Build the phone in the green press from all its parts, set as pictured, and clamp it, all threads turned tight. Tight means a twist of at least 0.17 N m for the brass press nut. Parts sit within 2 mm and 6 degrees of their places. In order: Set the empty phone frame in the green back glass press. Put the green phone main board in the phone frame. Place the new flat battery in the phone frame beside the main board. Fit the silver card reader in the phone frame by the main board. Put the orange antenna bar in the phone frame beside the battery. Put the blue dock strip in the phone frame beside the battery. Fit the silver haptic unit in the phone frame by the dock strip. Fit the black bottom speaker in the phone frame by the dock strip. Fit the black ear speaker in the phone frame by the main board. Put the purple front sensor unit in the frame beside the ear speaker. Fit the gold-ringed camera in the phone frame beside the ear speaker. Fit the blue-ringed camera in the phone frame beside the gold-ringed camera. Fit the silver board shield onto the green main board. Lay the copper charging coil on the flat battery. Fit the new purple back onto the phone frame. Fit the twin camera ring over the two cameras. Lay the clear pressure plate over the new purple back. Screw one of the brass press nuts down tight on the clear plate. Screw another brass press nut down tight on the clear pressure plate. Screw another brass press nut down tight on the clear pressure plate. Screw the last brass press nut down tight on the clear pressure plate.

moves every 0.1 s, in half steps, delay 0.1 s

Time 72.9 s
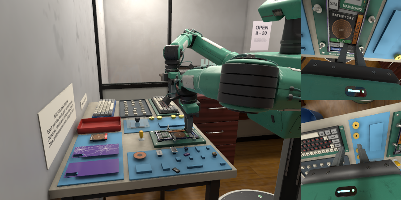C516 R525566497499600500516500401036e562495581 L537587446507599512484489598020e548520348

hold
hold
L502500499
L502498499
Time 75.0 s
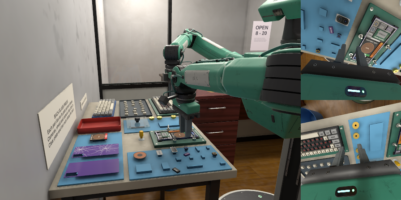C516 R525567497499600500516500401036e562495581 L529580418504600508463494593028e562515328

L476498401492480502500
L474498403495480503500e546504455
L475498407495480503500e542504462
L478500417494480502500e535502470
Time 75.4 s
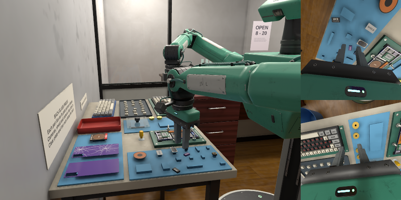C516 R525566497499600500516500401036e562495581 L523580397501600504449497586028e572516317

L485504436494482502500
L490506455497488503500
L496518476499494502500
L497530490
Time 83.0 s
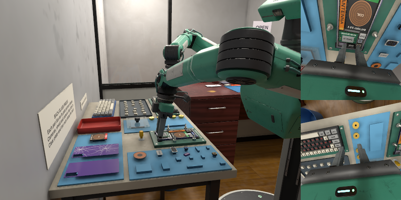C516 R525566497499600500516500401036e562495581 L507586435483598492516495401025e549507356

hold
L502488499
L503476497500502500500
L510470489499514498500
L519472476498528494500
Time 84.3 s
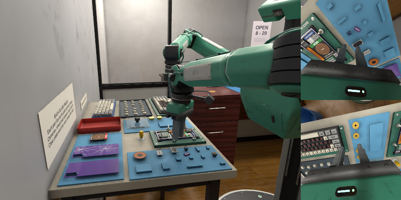C516 R525566497499600500516500401036e562495581 L524580411494600499437496422025e564509328

L525516469500538494500e521514472
L511528487501518498500
L503532497
L502526499
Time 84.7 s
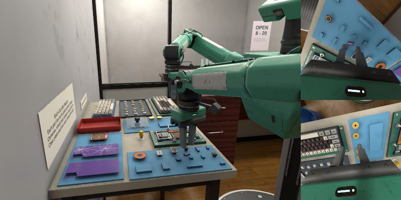C516 R525566497499600500516500401036e562495581 L529583403499600501417500444025e569513321

L502514499
hold
hold
hold
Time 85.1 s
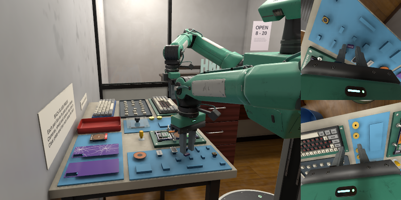C516 R525566497499600500516500401036e562495581 L529587403499600501417500444025e569515321

hold
hold
L501498502
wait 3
L502510499
L502520499498498501500
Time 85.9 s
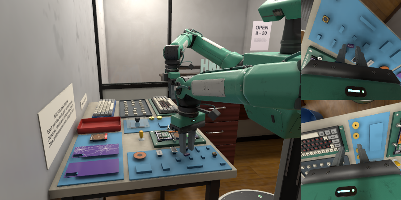C516 R525566497499600500516500401036e562495581 L529587404499600501417500444025e568515321

L502518499
hold
hold
L502498499500500500497
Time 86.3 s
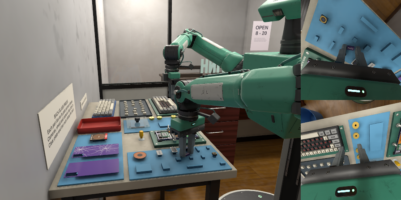C516 R525566497499600500516500401036e562495581 L529591404499600500417499443025e567516321

L502498499
hold
L502498499500500500497
hold
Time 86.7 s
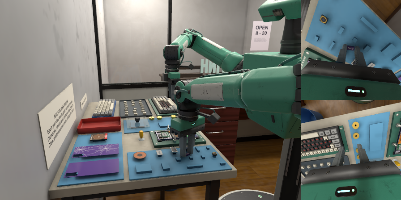C516 R525566497499600500516500401036e562495581 L529590404499600500418499443022e567516321

L502498499500500500497
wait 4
L502486501
L502470501
L501454502500502500500
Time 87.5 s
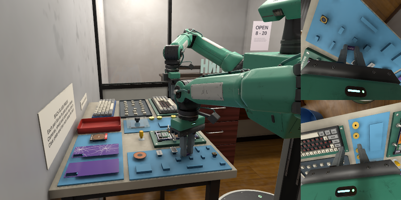C516 R525566497499600500516500401036e562495581 L529590404499600500418500443019e568516321

L499450504500508500500
L492460517500532500500e492482515
L481474530500560500500e476492527
L469488548500582500500e459504542
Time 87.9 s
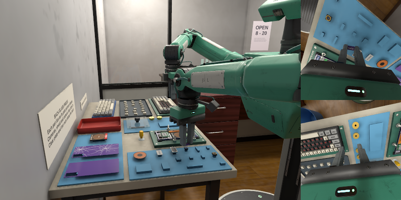C516 R525566497499600500516500401036e562495581 L528580405499600500412500452019e568512322

L463496562500594500500e450512553
L458498567500600500500e448516560
L458498567500602500500e451514563
L458498569501604502500e452516567
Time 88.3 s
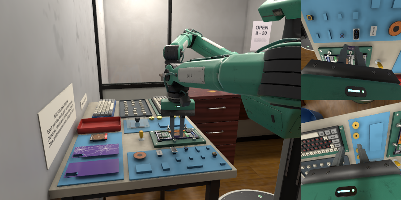C516 R525567497499600500516500401036e561495581 L521579417500600500401500515019e559513333

L458498569501602502500e455518566
L458498567501602502500e458518569
L461500562500600500500e464520566
L470504551500586500500e473520553
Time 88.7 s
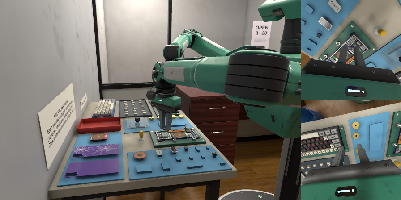C516 R525566497499600500516500401036e562495581 L511579432500600500438500579019e549516347

L480508534501568502500e481520536
L490520517501540502500e489518520
L497530505502516501500
L502530499
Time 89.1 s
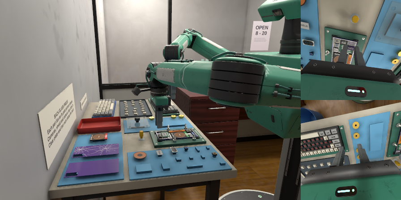C516 R525566497499600500516500401036e562495581 L507581440500600500483500599019e545520356

L501522498
L502512499
hold
hold
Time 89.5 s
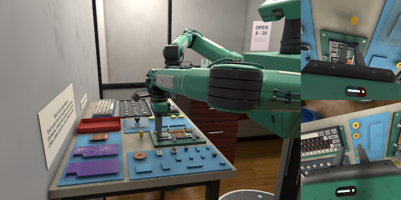C516 R525566497499600500516500401036e562495581 L506587441500600501484499599019e545523356

hold
L501498498
hold
L503498495
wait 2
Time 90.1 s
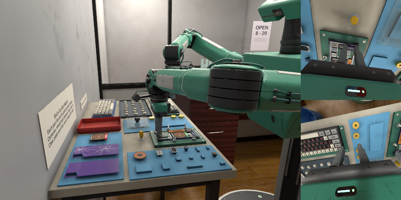C516 R525566497499600500516500401036e562495581 L506587440500600501484499599019e545523356

hold
L502500499
hold
L499502498
L499500498500502500500
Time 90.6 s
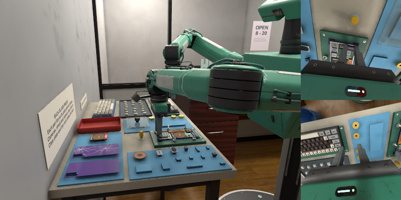C516 R525566497499600500516500401036e562495581 L506587440500600501484499599019e545523356

L501500498
L504498499500500500504
hold
hold
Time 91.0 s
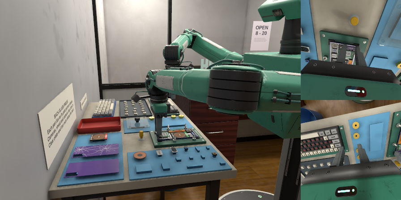C516 R525566497499600500516500401036e562495581 L506587440500600501485499599023e545524356

L502492499
L502486499
L501488498
hold
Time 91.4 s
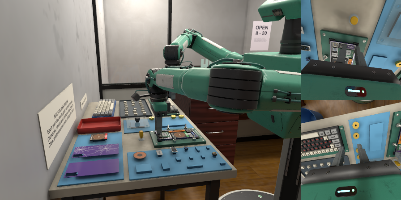C516 R525566497499600500516500401036e562495581 L506586440500600501485499599023e545523356

hold
hold
L502488499
L504478499
L511470493
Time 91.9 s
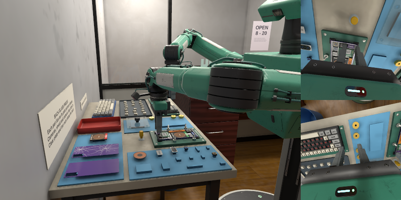C516 R525566497499600500516500401036e562495581 L506584440500600501485499599023e545522356

L521472484500500500496
L537482467
L554494453e525490448
L567498441500498500500e534490435
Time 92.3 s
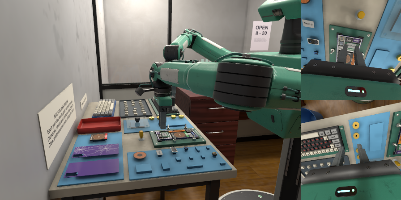C516 R525566497499600500516500401036e562495581 L512580436500600501485499599019e547520351

L576498436e541494429
L579498433
L581498431
L581498433
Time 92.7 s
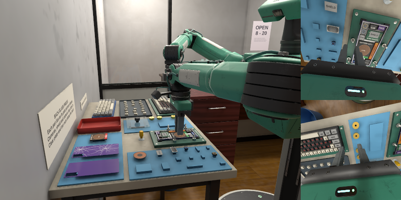C516 R525566497499600500516500401036e562495581 L527580422499600501484499599019e555518336

L581500433
L578500434500498500500e563498433
L576500436
L565500448
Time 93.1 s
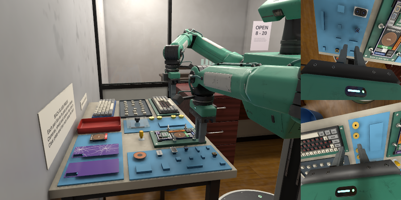C516 R525566497499600500516500401036e562495581 L543580408499600501483499599019e568519320

L547502460
L527512476
L513524488
L505526497
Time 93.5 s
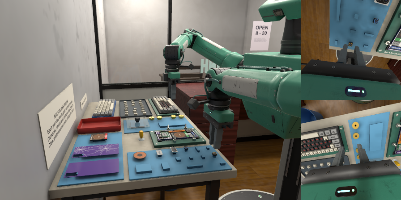C516 R525566497499600500516500401036e562495581 L551582400499600501483499599019e577520311

L502520499
L501512502
hold
hold
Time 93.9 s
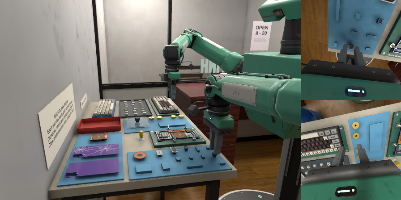C516 R525566497499600500516500401036e562495581 L551586400499600501483499599019e577523311

L502498499
hold
hold
hold
L502498501
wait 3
L502508499500502500500
L502518501
L502514501
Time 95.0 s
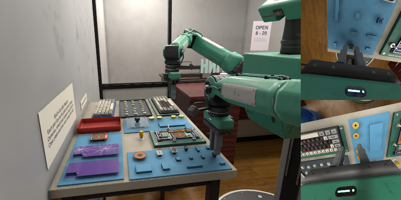C516 R525566497499600500516500401036e562495581 L551587400499600501484499599019e577523311

hold
hold
L502500499500500500497
hold
L502498499500500500497
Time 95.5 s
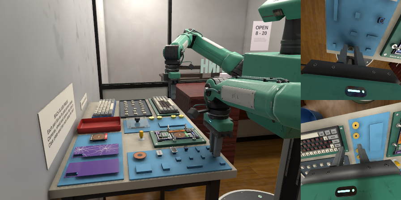C516 R525566497499600500516500401036e562495581 L551589400499600501484499599016e576524311

hold
L502498499500500500497
hold
hold
hold
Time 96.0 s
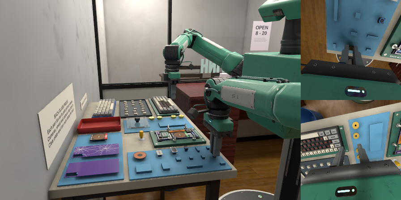C516 R525566497499600500516500401036e562495581 L551589400500600501484499599012e576524311

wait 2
L500486500
L500474500
L499460502
L494456508e496470509
L476466517e481474522
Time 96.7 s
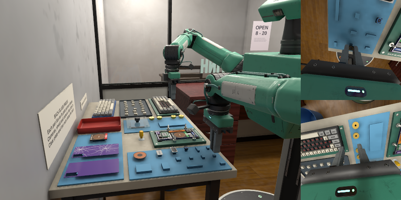C516 R525566497499600500516500401036e562495581 L551584400500600501484499599012e577522311

L458482528
L439494541
L428498548
L425498551
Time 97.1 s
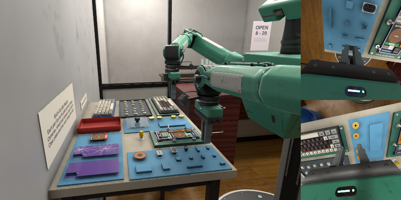C516 R525566497499600500516500401036e561495581 L543579406500600501484499599012e570519318

L424498549
L422498550e449498563
L422498550
L424498549
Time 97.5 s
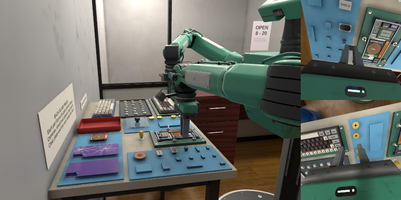C516 R525566497499600500516500401036e562495581 L526579417500600500484500599012e559519330

L429500546
L444502538
L461508525500502500500
L480520511
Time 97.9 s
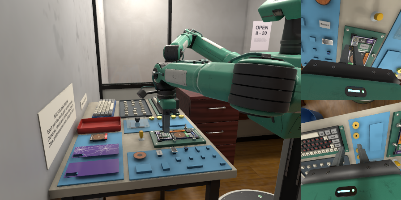C516 R525566497499600500516500401036e562495581 L512580427500600500484500599012e551520343

L493530504501500502500e492512510
L500530500
L503522497
L503512497
